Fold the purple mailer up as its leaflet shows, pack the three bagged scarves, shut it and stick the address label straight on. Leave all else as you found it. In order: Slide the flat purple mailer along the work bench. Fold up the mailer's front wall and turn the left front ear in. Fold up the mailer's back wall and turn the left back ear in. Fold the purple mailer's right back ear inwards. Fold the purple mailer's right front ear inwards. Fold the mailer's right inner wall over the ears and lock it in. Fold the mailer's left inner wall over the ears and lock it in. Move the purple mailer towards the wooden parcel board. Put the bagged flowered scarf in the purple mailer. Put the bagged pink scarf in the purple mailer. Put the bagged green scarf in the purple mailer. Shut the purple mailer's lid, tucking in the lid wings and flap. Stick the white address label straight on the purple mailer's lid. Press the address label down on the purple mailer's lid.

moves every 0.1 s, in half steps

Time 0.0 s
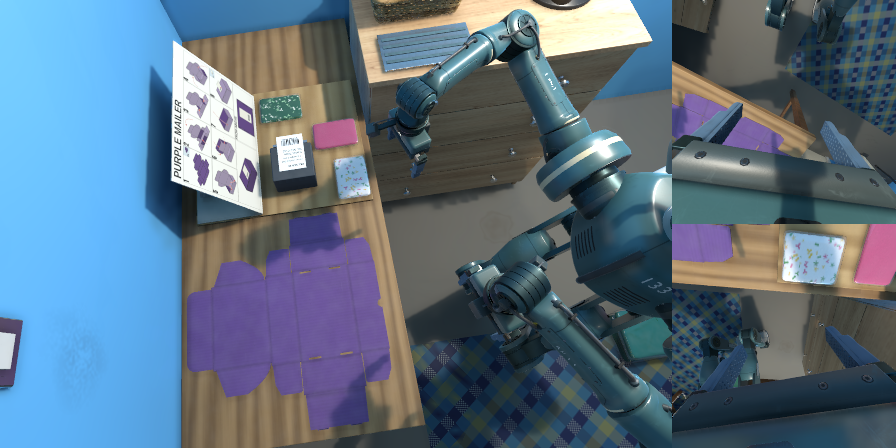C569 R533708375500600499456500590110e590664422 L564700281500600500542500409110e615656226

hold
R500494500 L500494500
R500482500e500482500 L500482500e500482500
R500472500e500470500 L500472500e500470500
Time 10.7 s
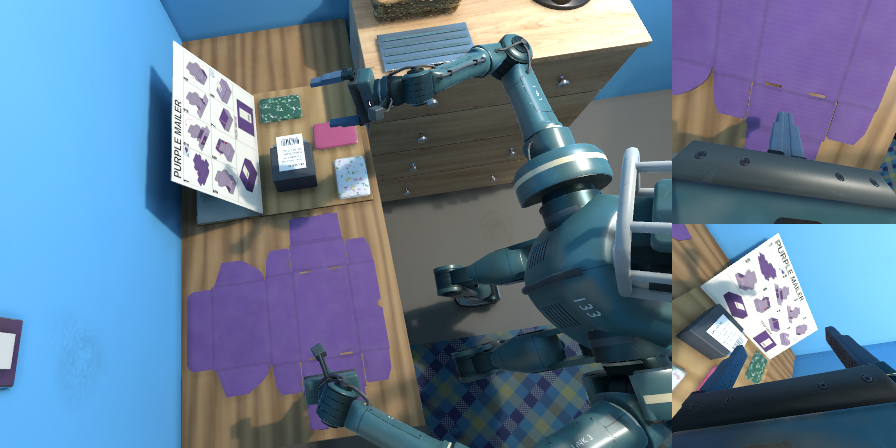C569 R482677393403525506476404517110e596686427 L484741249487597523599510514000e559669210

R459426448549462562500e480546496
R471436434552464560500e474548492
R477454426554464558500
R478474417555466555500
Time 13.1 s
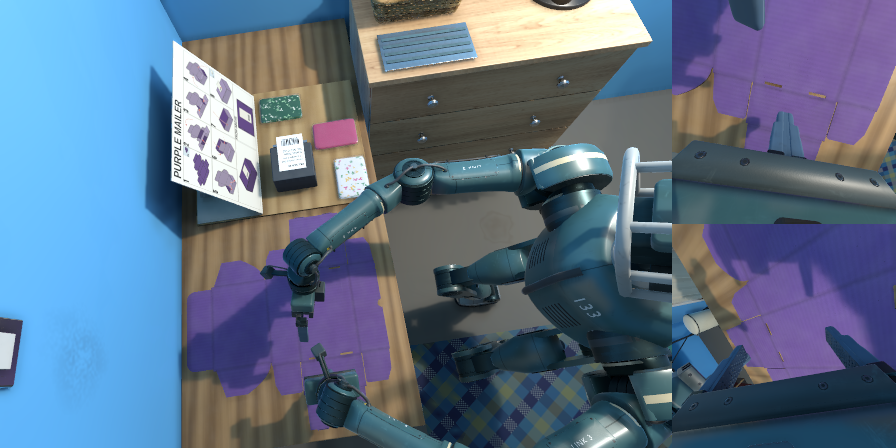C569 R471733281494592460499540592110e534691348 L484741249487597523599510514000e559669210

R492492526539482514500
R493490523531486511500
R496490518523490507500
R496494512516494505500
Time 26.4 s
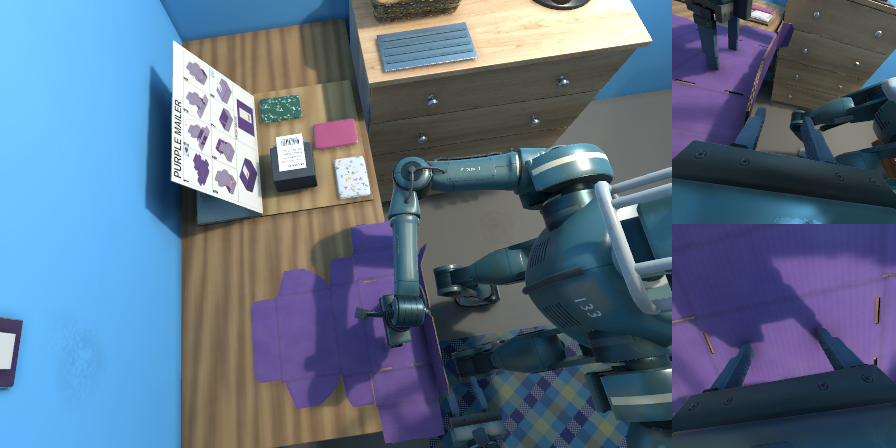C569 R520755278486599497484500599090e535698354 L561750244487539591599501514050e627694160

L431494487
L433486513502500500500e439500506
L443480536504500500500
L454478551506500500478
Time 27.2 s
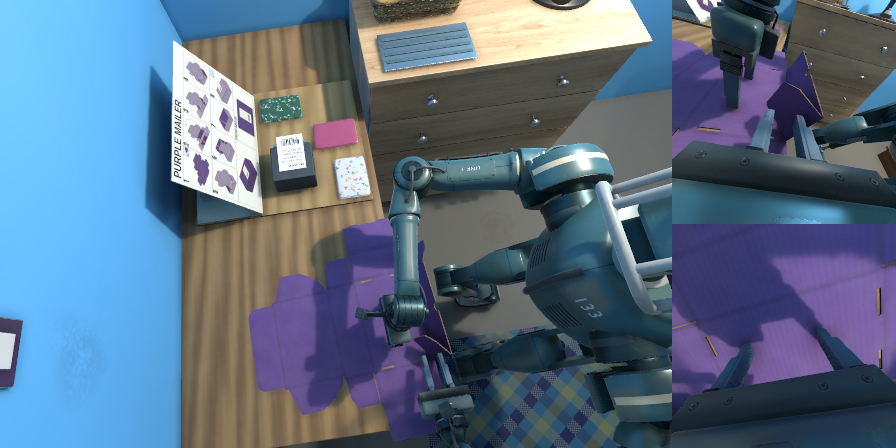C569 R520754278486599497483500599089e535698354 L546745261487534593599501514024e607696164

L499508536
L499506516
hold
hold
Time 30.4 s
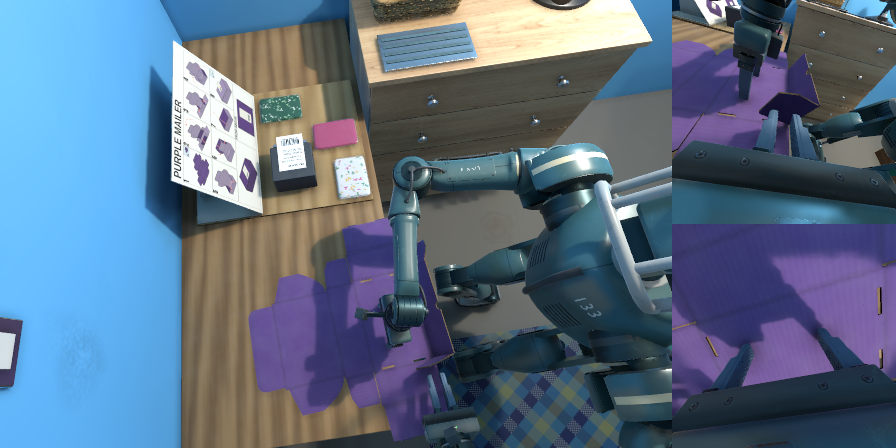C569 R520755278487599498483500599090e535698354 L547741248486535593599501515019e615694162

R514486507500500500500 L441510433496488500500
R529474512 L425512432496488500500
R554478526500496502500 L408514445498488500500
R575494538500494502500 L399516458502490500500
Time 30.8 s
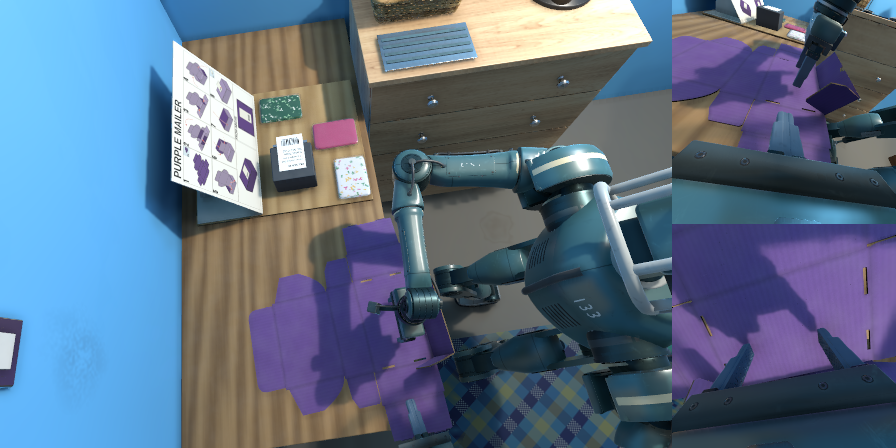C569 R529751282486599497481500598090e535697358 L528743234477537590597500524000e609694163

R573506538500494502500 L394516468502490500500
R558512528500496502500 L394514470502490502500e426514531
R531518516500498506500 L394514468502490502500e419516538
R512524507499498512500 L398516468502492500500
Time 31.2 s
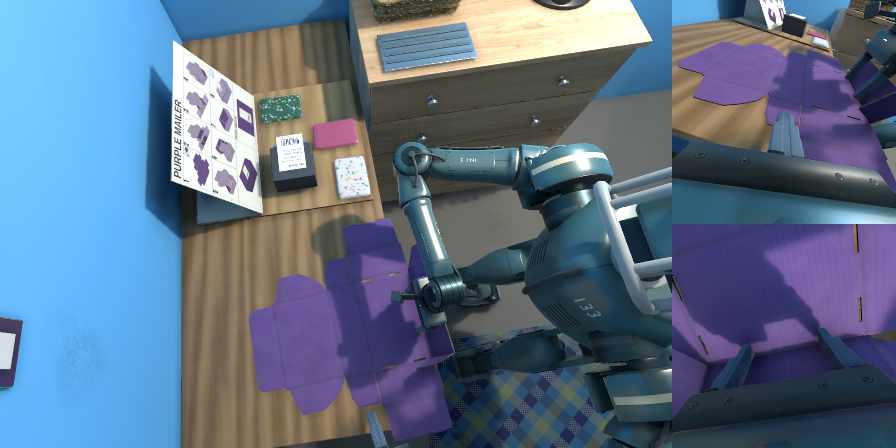C569 R539753287482598496478500598090e536698363 L506746227471535589595500530000e593698170

R502524502497500520500 L418522476502492500500
R500520500494500528500 L445526486
R500518500494500532500 L473518492
R500516500494500530500 L490508497
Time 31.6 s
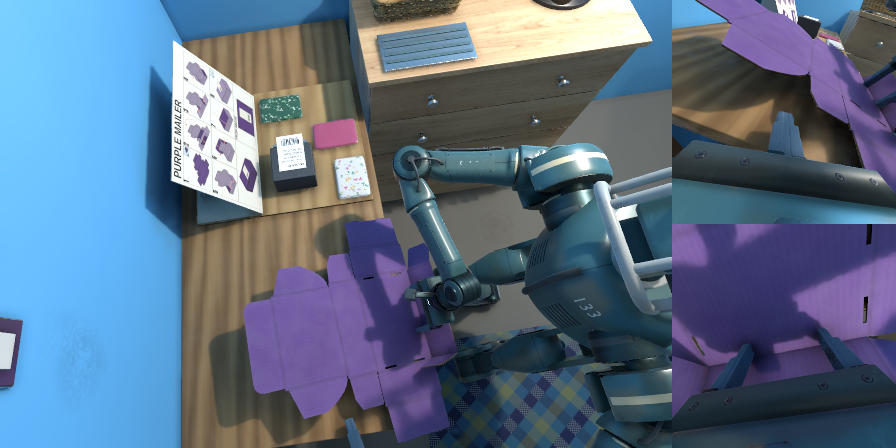C569 R539757287465593493478499598090e536699363 L496750224469534589594500533000e582703177

R500510500495500518500
hold
hold
hold
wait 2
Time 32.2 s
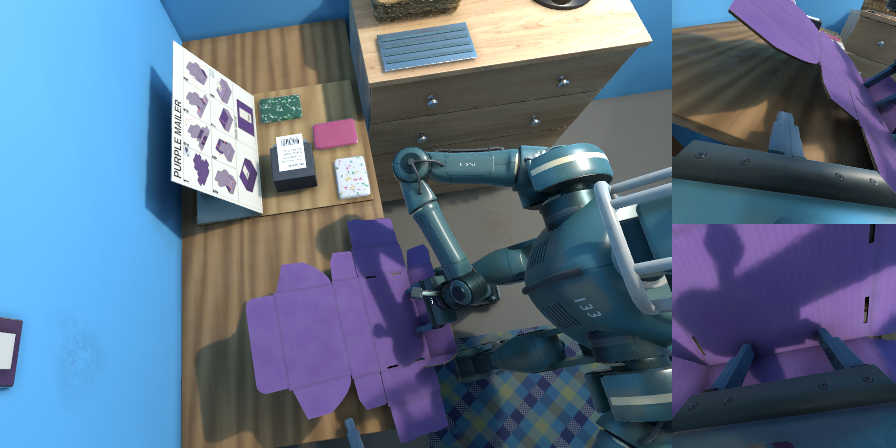C569 R539758287457590491478499598090e536700362 L496750224469534589594500533000e583703177

hold
hold
L494500528
L488500557502502500500
L484500575504506502500
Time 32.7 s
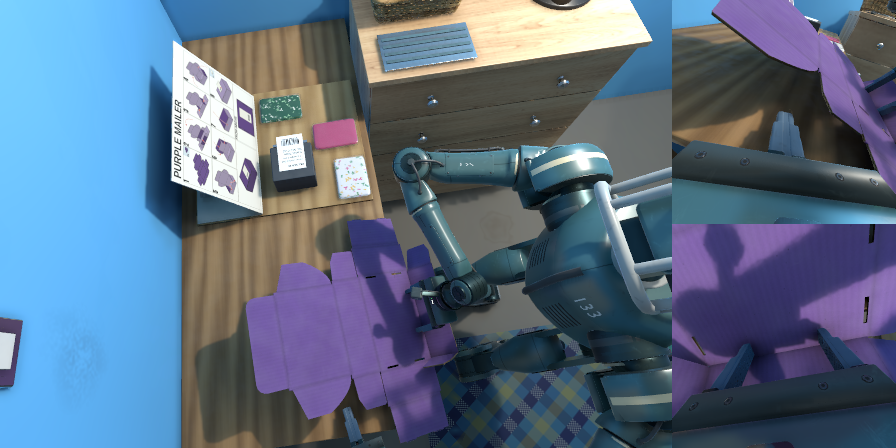C569 R539758287457590491478499598090e536700362 L494750232470533589595500532000e581703178

L482500577504506502500
L482500575e470502526
R500502498500500498500 L485500567502504500500
R498492498501500490500 L491500539
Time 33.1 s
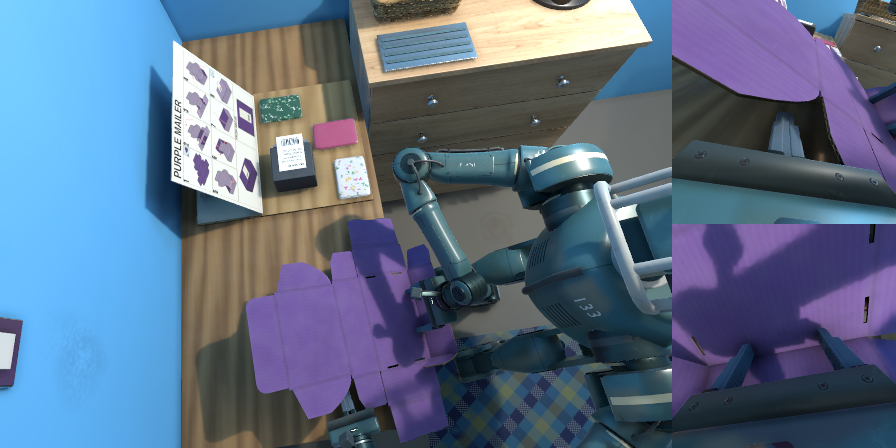C569 R540758287458590492478499598090e536700362 L491750247473531591596500528000e575704184

R494480498503500480500
R488470499504500476500
R480468499504500476500
R456466499504500478500
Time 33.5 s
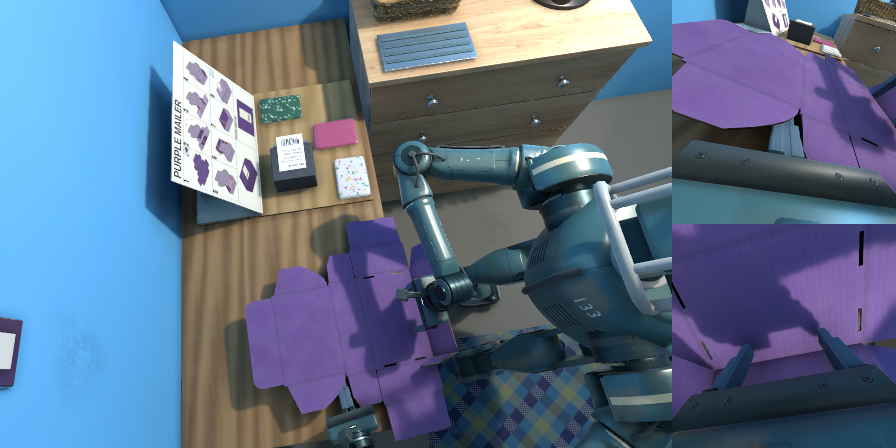C569 R537753287472596494479500598090e536697363 L491750247473531591596500528000e574705185

R432466499503500480500
R418478500503500484500
R420494500503500486500
R442512500503500490500
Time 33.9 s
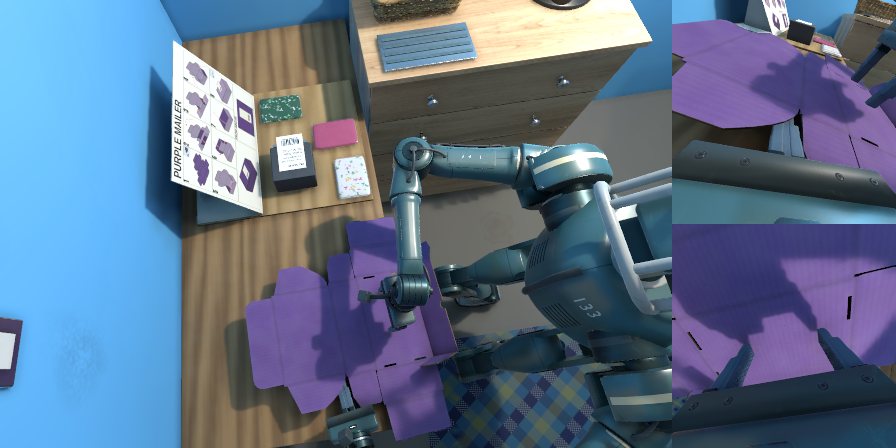C569 R520748287486599497479500598090e535694364 L491750247473531591596500528000e574705185

R468524500
R488530501
R496530500
R502522500
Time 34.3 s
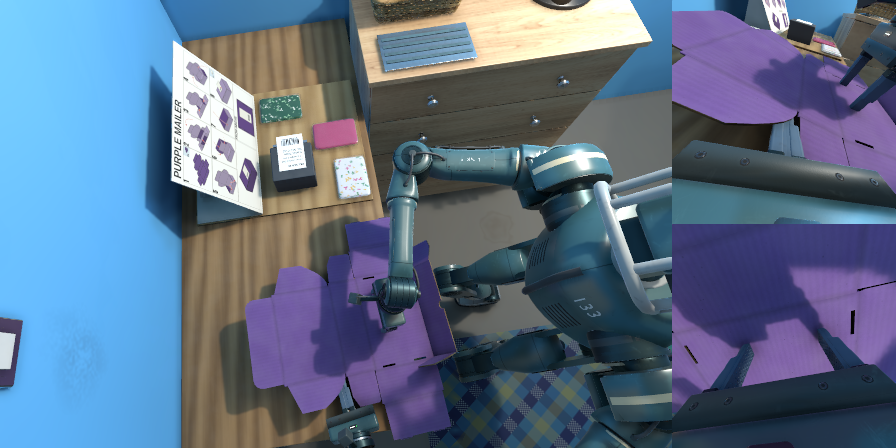C569 R517753287486599497478500598090e535696363 L491751247473531591596500528000e574705185

hold
hold
R504512500
R502516500
R502520500
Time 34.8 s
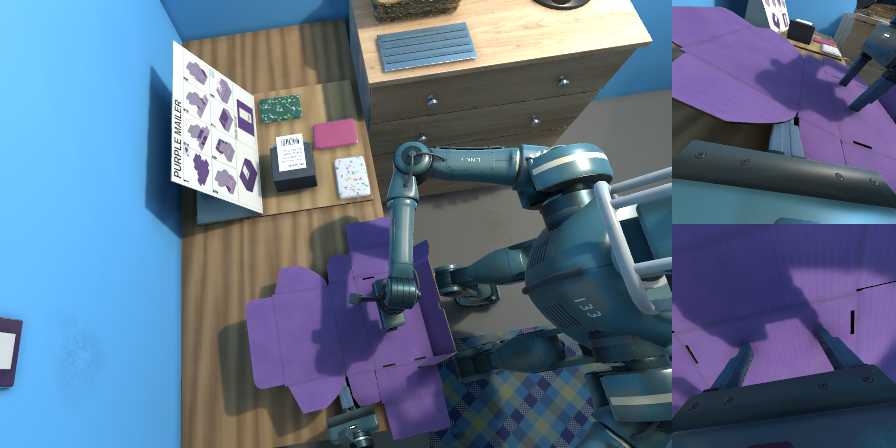C569 R517753287486599497479500598090e535696363 L491751247473531591596500528000e574705185

R502520500
hold
R502520500500498498500
hold
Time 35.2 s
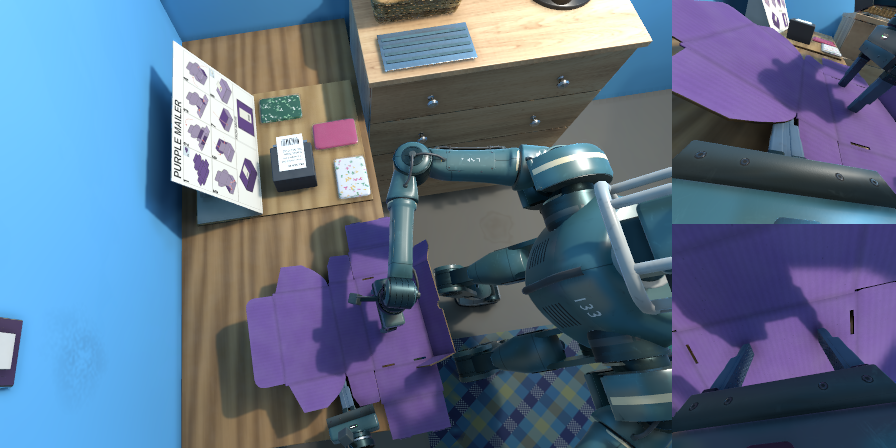C569 R517754287486599497479500598090e535697363 L491751247473531591596501528000e574705185

hold
hold
R504518500 L503484510504506500500
R502520500 L513470519508512503500
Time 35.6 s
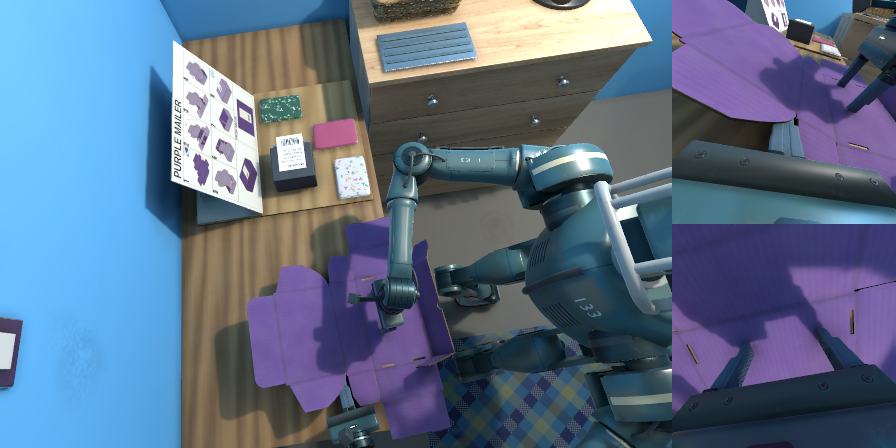C569 R516755287486599497479500598090e535697363 L491750248474531592596501527000e574705185

R504522500 L526458524508518503500
L538454525504520500540
L546460524502520498540
L553472522500518498540
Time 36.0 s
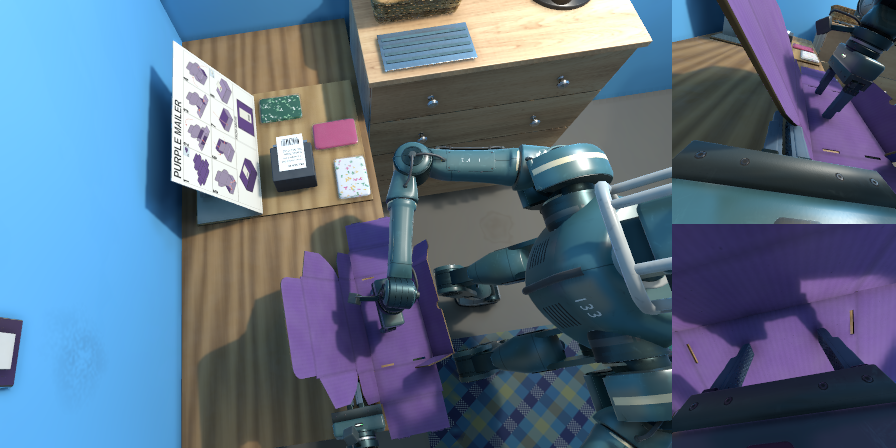C569 R516755287486599497479500598090e535697363 L498741251485528595599501515011e576701183

L551494520500514498540
L539516515500510498540
R504524500 L504528500500502498540e496508506
L471530486500496500540e483510519
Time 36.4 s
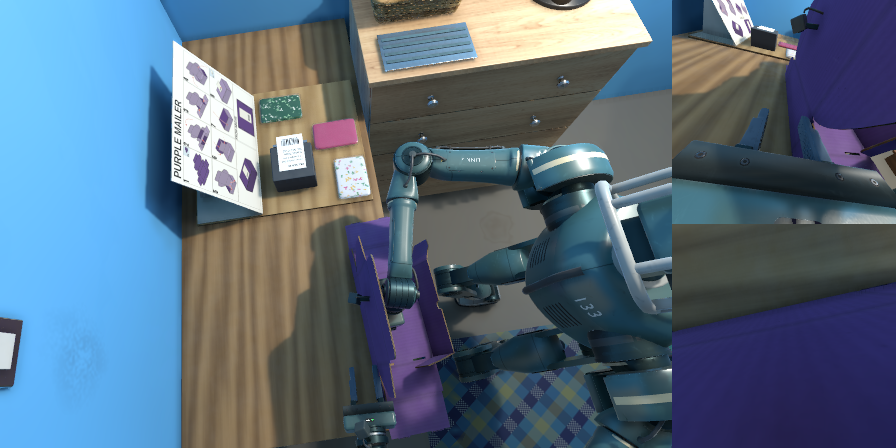C569 R516755287486599497479500598090e535697363 L504741253491527596600500510047e577701181

L454530475498492500533
L452530466496490498500
L472524450490490497500
L494516441486490497500
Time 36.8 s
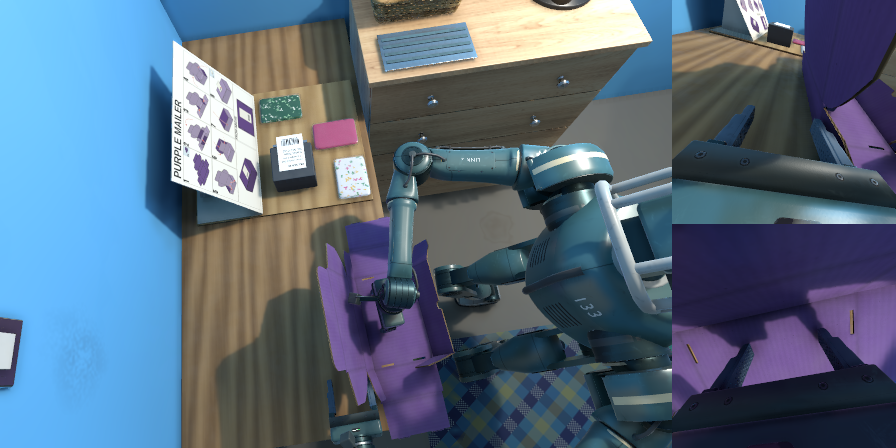C569 R516755287486599497479500598090e535697363 L496745247485529595599500515078e574703185

L513496465494492500500
L522478506506496500500
L513476543516498503500
L501482562522500504460
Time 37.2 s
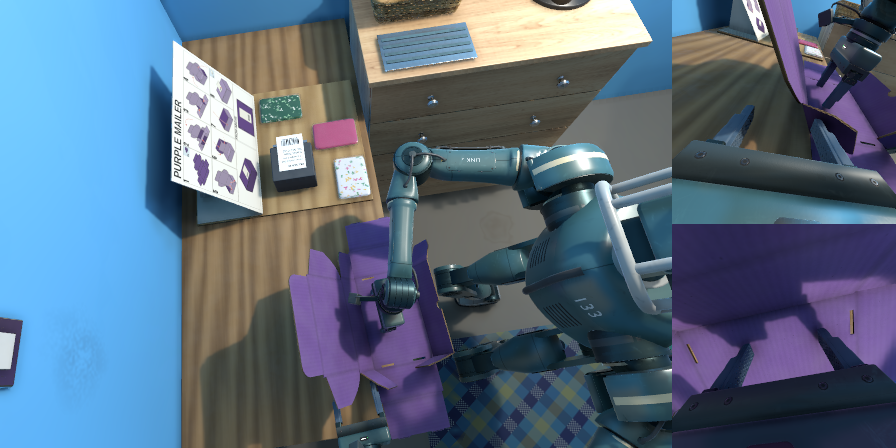C569 R516755287486599497479500598090e535697363 L499743243481530593598501520080e579701180

L507496561520500503460
L523504548516500503460e508516497
L535506537512500501460
L540508531508500501466
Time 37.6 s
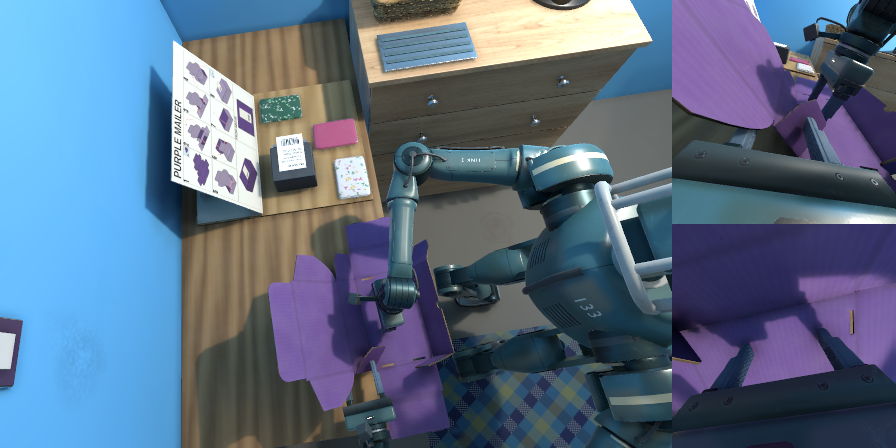C569 R516755287486599497479500598090e535697363 L503742255480516597598501520053e580705180

L542506525506500500500
L540506525506500500500
L527508516
hold
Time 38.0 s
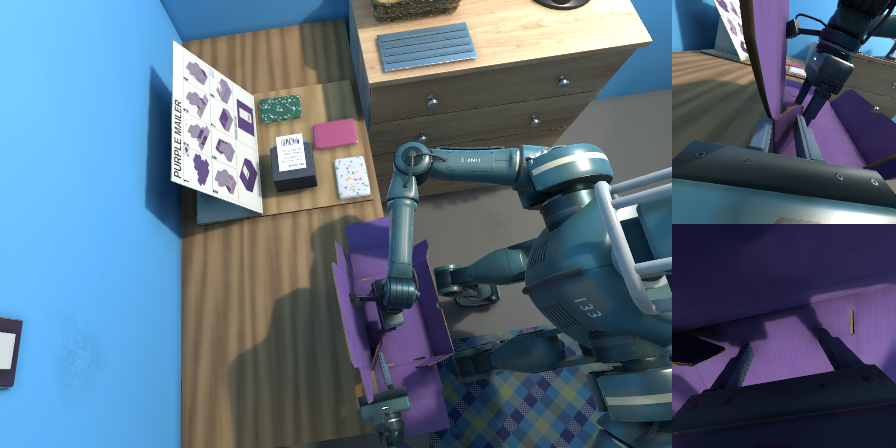C569 R516755287486599497479500598090e535697363 L511743260480512597598500521028e585707176

hold
L500504502500502500490
L500504502500502500490
L500504502500500500490
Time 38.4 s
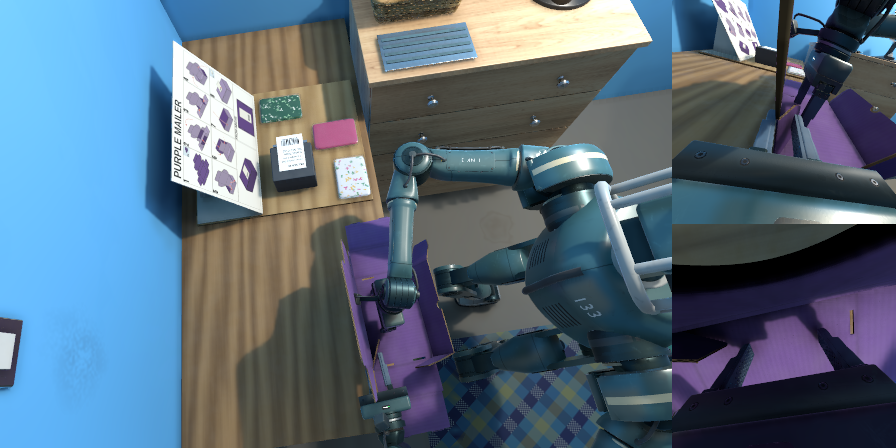C569 R516755287486599497479500598090e535697363 L511743260480512597598501520019e585708177

L498504500500500500491
L498504500500500500491
L498504500500500500495
hold
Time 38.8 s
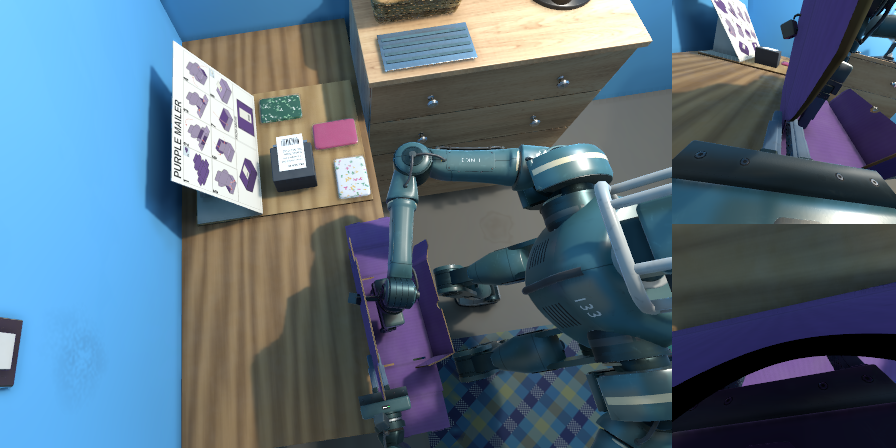C569 R516755287486599497479500598090e535697363 L511743260480512597598501520008e585708177

hold
hold
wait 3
R502516500
R504506500500498498460
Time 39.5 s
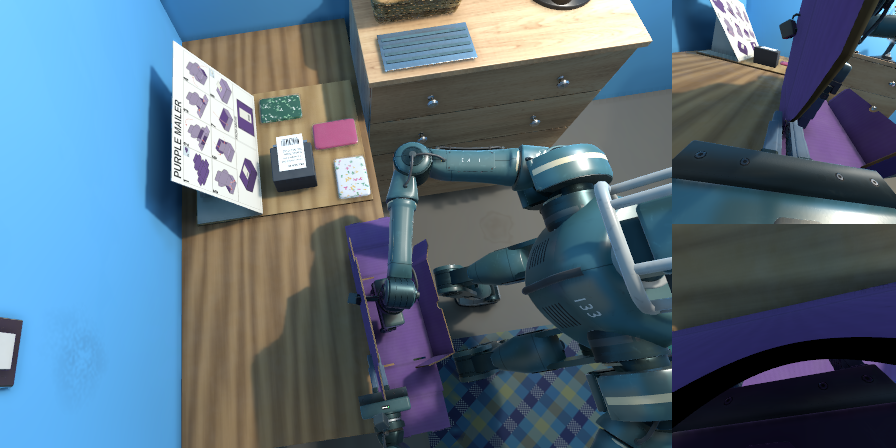C569 R516755287487599497479500598090e535697363 L511743260481512598598501519007e584708177

R506486500
R508464503500500500500
R513444511494510496500 L498504498498496500500
R520442522487518489500
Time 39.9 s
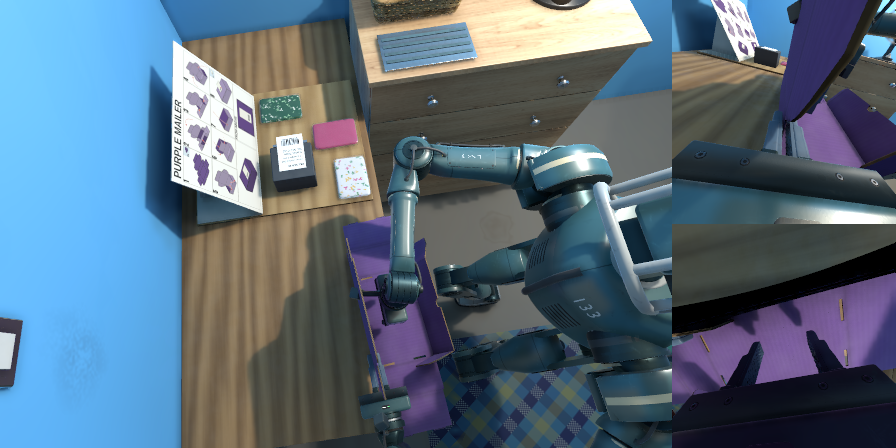C569 R519746288489599495483504598057e535694365 L511743260481512597598500519007e585708177

R524456530483524487500
R524472534481528485500
R524480534479528482500 L502504502498502500500
R524478534479528482500 L504506504498506500500
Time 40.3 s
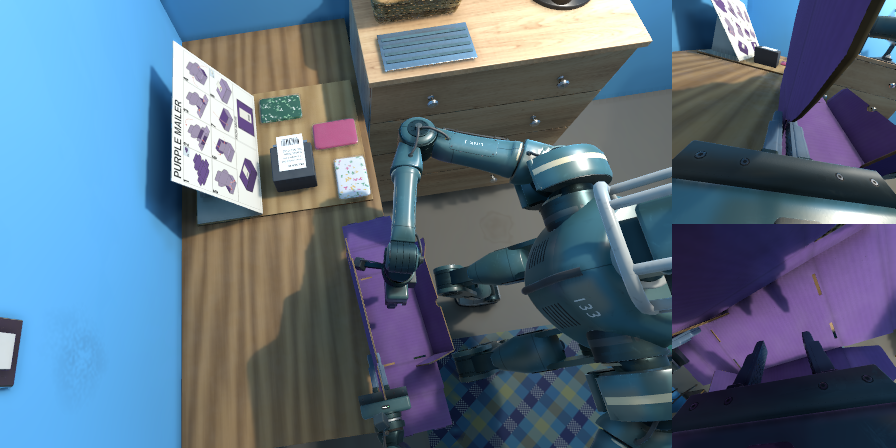C569 R524739296498598481504519598050e539694377 L511743260482512598598500519007e585708177

R524478532479528482500 L508506507498508502500
R522480532481528483500 L510506507498506502500
R522480534481528483500 L508506505498504500500
R520480534479528482500
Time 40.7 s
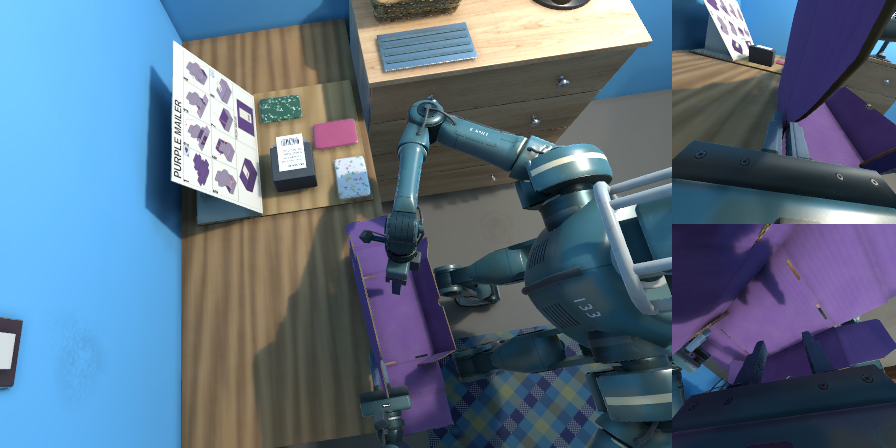C569 R528735302504595469524529592050e545696391 L512743261484512598599501516007e584708177

R516484533479528482500
R512488533481528481500
R507492535481528481500
R503494534482526479500
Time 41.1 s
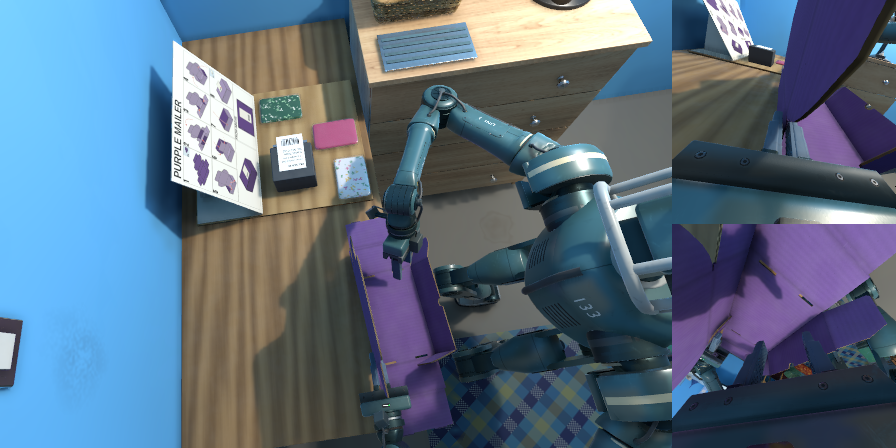C569 R531732310509587452550538578050e555698403 L512743261485512598599501515007e584708177

R499498534484526477500
R495502534484526477500
R491506535482524477500
R489508535482524477500
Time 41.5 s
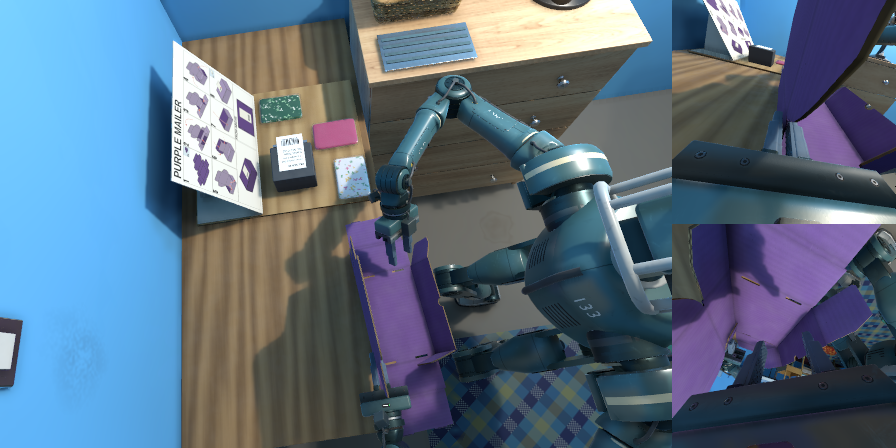C569 R530732318513578439570537561050e564700412 L512743261485512598599501515007e584708177

R487508535484524477500
R487508535484524477500
R487508535484524477500
R487510535484524477500
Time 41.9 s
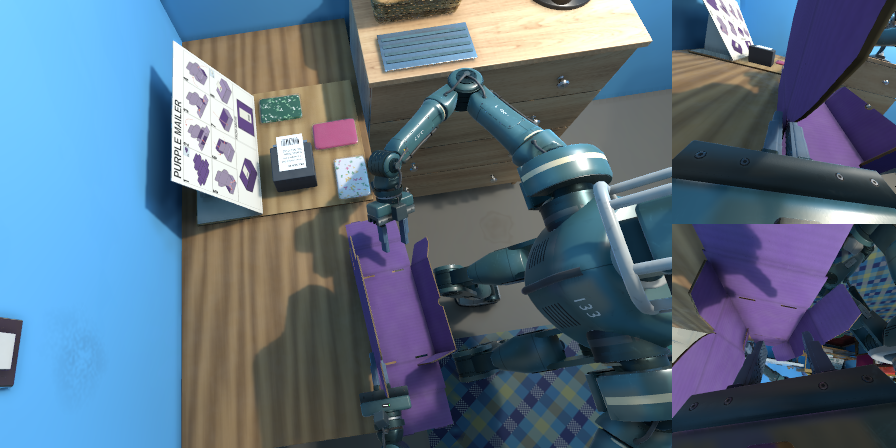C569 R527734325514567427585529543050e572700417 L512743261485512598599501515007e584708177

R487508535484526475500
R487508535482524475500
R485508535482524477500
R485508535484524477500
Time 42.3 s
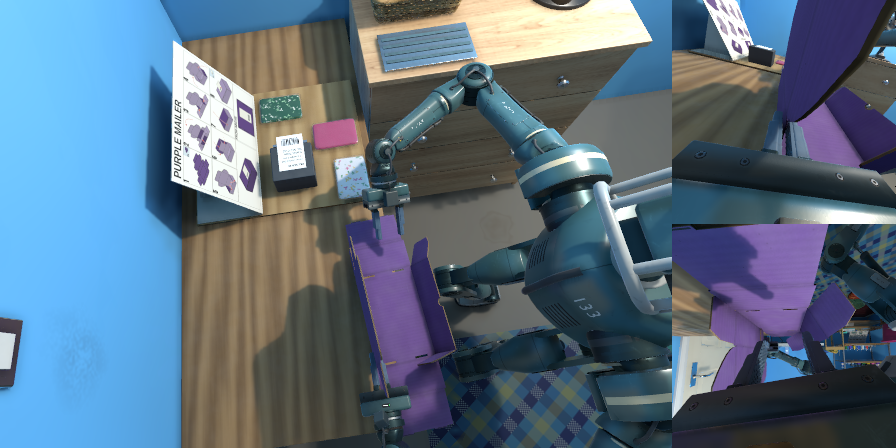C569 R525735332511556418595519526050e579700421 L512743261485512598599500515007e584708177

R486508533486522479500
R488506527487520481500
R493504516493512489500
hold
